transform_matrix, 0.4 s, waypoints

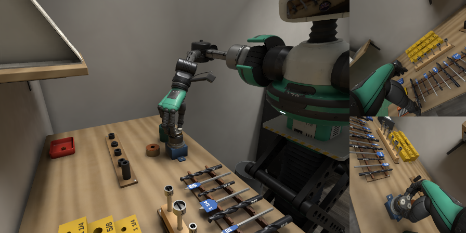R 438 -189 955, 0 0 -100, 86 51 0, 33, tips 15 23 125, 24 71 125, 6 70 125, -10 43 56, -22 41 51. L 392 324 1103, 0 0 -100, -100 0 0, 96, tips 15 12 123, 21 -106 124, 4 -106 125, -13 -107 122, -28 -104 102. Base. Camera 711 364 1247, -41 -84 -37, -89 45 -2
right matrix: -0.510 0.860 -0.005 0.438 0.860 0.510 0.004 -0.189 0.006 -0.002 -1.000 0.955; gripper: 0.033; thumb: 0.015 0.023 0.125; index: 0.024 0.071 0.125; middle: 0.006 0.070 0.125; ring: -0.010 0.043 0.056; little: -0.022 0.041 0.051
left matrix: 0.000 -1.000 0.000 0.392 -1.000 0.000 0.000 0.324 0.000 0.000 -1.000 1.103; gripper: 0.096; thumb: 0.015 0.012 0.123; index: 0.021 -0.106 0.124; middle: 0.004 -0.106 0.125; ring: -0.013 -0.107 0.122; little: -0.028 -0.104 0.102
base: 0.000 0.000 0.000

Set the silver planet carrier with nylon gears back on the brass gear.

right matrix: -0.514 0.858 -0.004 0.438 0.858 0.514 0.004 -0.189 0.006 -0.002 -1.000 0.956; gripper: 0.040; thumb: 0.015 0.019 0.125; index: 0.024 0.075 0.125; middle: 0.006 0.074 0.126; little: -0.021 0.041 0.052
